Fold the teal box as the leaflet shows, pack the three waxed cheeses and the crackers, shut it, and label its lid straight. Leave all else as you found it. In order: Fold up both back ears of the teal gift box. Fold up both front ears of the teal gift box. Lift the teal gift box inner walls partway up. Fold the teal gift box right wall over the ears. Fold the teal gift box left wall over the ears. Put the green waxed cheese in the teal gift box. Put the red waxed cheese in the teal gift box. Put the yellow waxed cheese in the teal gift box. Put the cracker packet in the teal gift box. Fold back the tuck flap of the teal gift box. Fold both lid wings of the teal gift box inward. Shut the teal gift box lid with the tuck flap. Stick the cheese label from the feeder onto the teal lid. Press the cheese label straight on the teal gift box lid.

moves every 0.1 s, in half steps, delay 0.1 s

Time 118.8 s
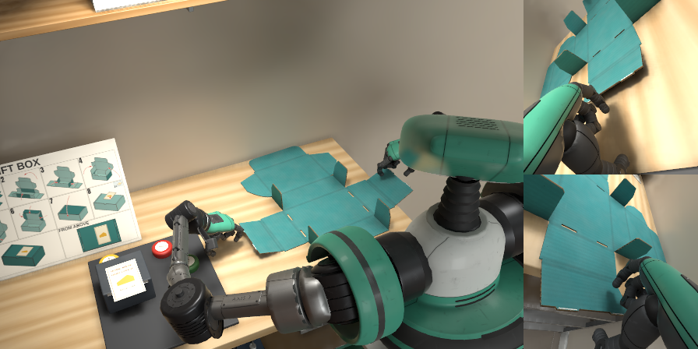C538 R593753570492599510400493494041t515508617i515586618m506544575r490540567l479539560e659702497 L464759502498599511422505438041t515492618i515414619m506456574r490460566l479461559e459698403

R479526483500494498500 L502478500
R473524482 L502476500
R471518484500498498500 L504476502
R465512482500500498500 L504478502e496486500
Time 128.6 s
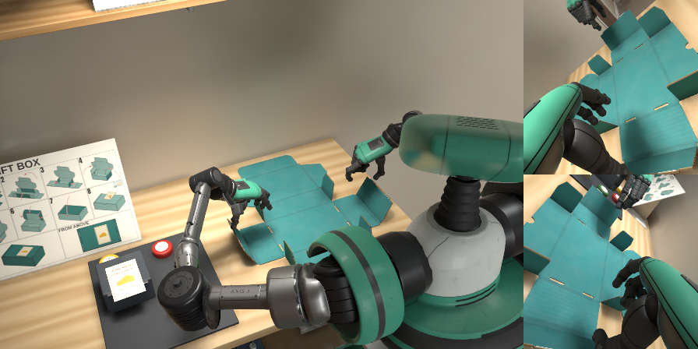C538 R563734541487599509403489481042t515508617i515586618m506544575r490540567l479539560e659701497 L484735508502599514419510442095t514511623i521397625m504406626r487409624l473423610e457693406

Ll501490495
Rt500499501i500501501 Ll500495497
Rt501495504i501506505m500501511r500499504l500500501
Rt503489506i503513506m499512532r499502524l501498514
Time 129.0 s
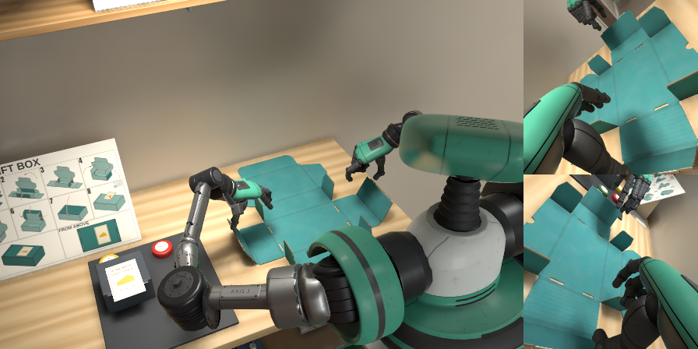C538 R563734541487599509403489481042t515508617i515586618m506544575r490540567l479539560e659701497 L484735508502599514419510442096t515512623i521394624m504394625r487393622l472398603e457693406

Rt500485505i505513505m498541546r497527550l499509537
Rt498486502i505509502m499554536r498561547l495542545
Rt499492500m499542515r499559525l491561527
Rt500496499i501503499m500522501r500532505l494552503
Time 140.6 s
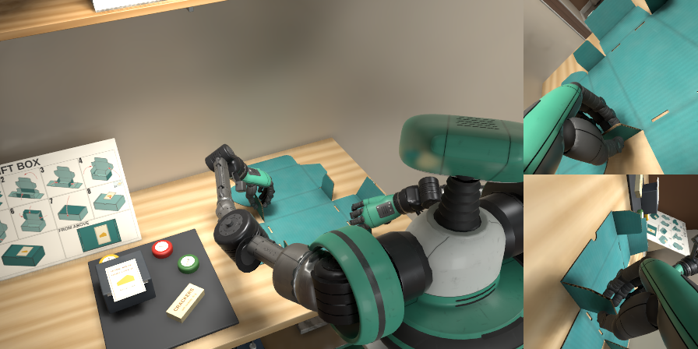C538 R560747510475576559408500461014t516533624i521563625m504560625r488559622l472562609e677704482 L490750535498600503408500461010t515467625i521441626m504441626r487441622l472438609e481694446

Rt499505500i500496500m500495500r500495500l500495500 Lt500495500i500507500m500506500r500506500l500505500
Rt500505500i500496500m500495500r500495500l500495500 Lt500495500m500505500r500505500l501505500
Rt500505500i500496500m500495500l500496500 Lt500495500l501505500
Ri500496500 Lt501488496i500508497m500503498r500506499l500508500
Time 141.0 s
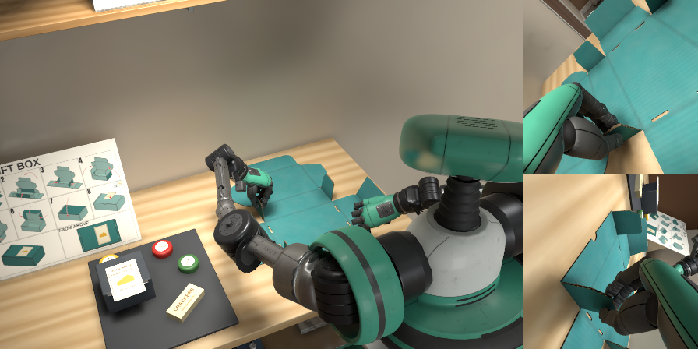C538 R560747510475576559408500461003t515538625i521558625m504554626r488552622l472555609e676704482 L490750535498600503408500461001t515463625i521448626m504447626r487448622l472444609e481694446

Rt500500499i500496500m500500499 Lt503476489i499513494m500506496l500506500
Rt500500499i500496500 Lt504467483i498518492m500509495r501506497
Rt500503499i500497500m500499499r500499500l500499500 Li498517492m501508496r502507497
Rt501515496i500496498m500495499r500497500l500497500 Li498518492m501509496
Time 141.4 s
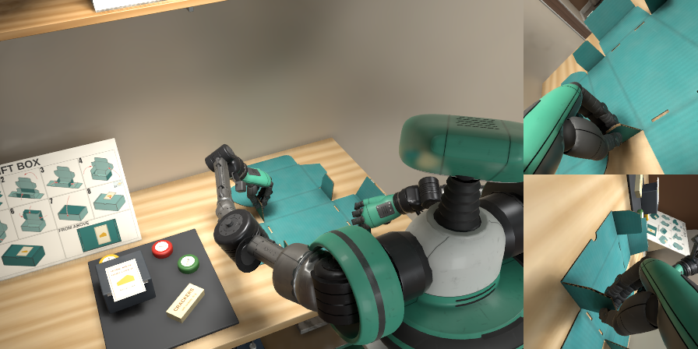C538 R560747510475576559408500461002t515537625i521553626m504554625r488551622l472553609e677704482 L490750535498600503408500461000t515461624i522449626m503449625r487449622l472451609e481694446

Rt503527489i499490495m500492497 Lr502506497
Rt504534483i499485492m501490495r501495497
Rt504532484r501493497
Rt504531485r501495497
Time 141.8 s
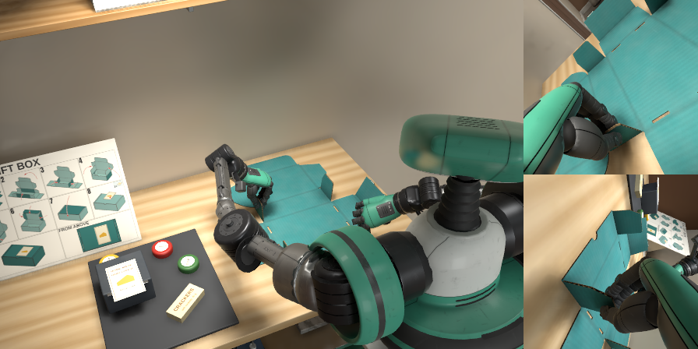C538 R560747510475576559408500461000t515541624i521553625m504553626r488549622l472550609e677704482 L490750535498600503408500462000t515461624i520449626m504449626r488449622l472451609e481694446

Rm500489495r500497499
R500500498m500489494
Ri498484492r500501501
R500504500496500498500 L500504500
R500510502492502498500 L500516500
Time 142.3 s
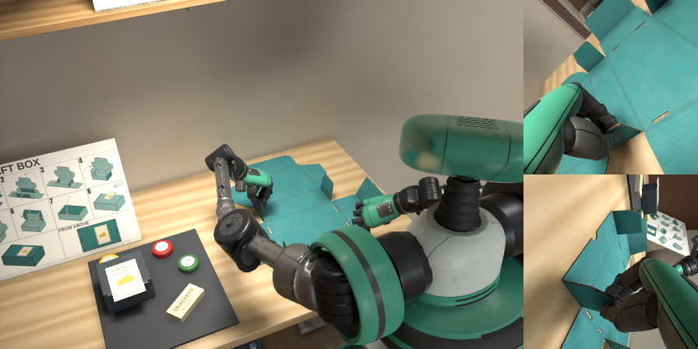C538 R560747510475576560408500461000t515541624i520554625m504553626r488546620l472550609e677704482 L490750535498600503408500462000t515461624i520449626m504449626r488449622l472451609e481694446

R498514506482502493500 L500520500
R497514510473502488500 L498520500
R493514516465500484500t503531484m501489494r499503502
R493514520461500484500t504532483i503486494m500491495r500501501e464498534
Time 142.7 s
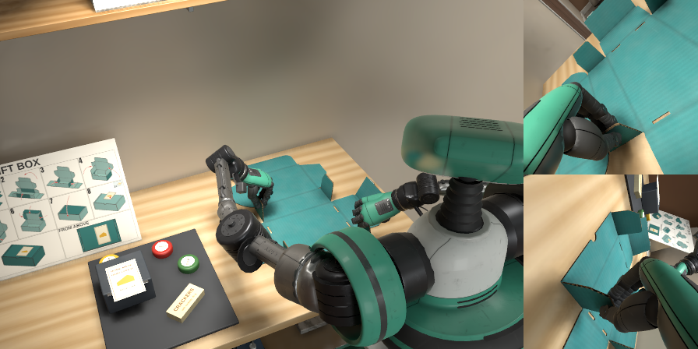C538 R559747510478582553408500461000t516540624i517552624m504552625r488544619l472550609e674704485 L490750535498600504408500461000t514461624i520449626m504449625r488449622l472451609e482694447

R491514522457502484500
R493510526459502484500 L496520500
R490510528461502484500
R490512529461500484500
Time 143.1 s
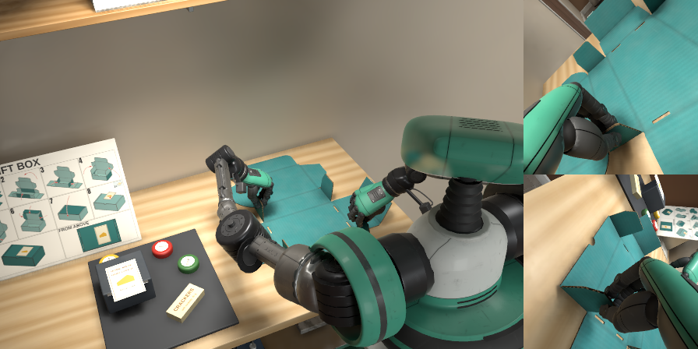C538 R558747512487594530408500461000t516542624i522553625m503553625r488545619l472550609e667704491 L490750535498600504408500461000t515461624i520449626m504449625r488449622l472451609e482694446

R488512529461500484500
R488514531461500484500
R488516533463502482500
R488516535463502482500
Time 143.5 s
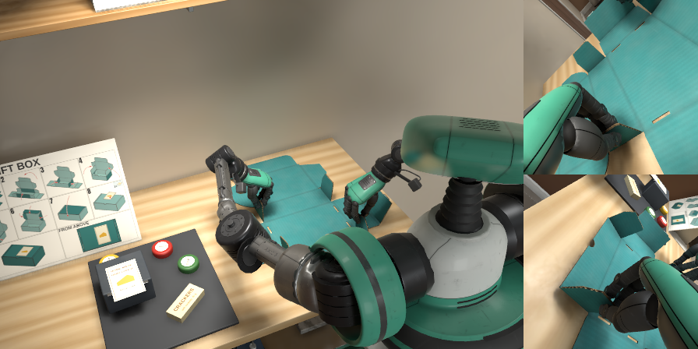C538 R557746515497600505408499461000t517542624i522553625m502553625r488545620l472550609e657705496 L490750535498600504408500462000t515461624i520449626m504449625r488449622l472451609e482694446

R486520535469500486500
R486524539482500493500
R486530541494500496500
R486538541t502529485r500499500
